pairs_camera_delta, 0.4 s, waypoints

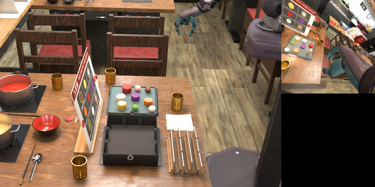R 210 -293 1824, -10 83 55, -95 -24 18, 37, tips 15 20 125, 24 71 125, 6 73 125, -10 40 66, -21 39 60. Base. Camera 1060, 3 -84 -54

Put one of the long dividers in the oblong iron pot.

position x=-33 y=+84 z=-74 rotation rx=+1.0 ry=-1.6 rz=+2.5 grip=-21 thumb thumb_x=+0 thumb_y=+11 thumb_z=+0 index index_x=+0 index_y=-10 index_z=+0 middle middle_x=+0 middle_y=-11 middle_z=+0 ring ring_x=+0 ring_y=+0 ring_z=-1 little little_x=+0 little_y=-1 little_z=+0
